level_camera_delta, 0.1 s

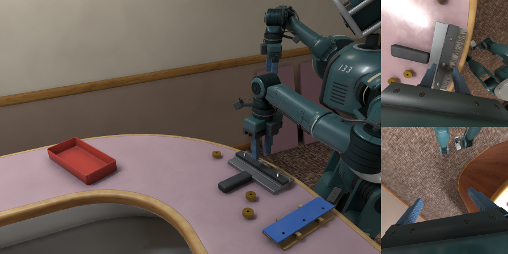R 295 413 1250, 0 100 0, -5 0 -100, 110. L 184 518 837, -1 100 1, 82 0 58, 40. Base. Camera 590, -2 45 89, 100 5 0

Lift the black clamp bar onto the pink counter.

R500500500 L499507498500502500500 B500500500
